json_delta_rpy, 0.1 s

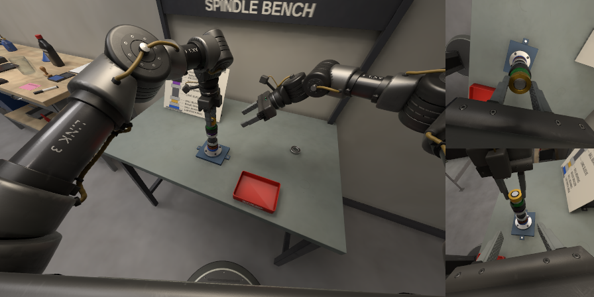R 648 -64 240, 6 76 -64, 100 -9 0, 72. L 661 73 215, 0 -1 -100, 96 -29 0, 42. Camera 128 3 624, 67 3 -74, 4 -100 0

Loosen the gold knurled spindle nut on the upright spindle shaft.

{"left": {"rotation": {"roll": 0.1, "pitch": -0.1, "yaw": 12.3}, "grip": 0.30}}
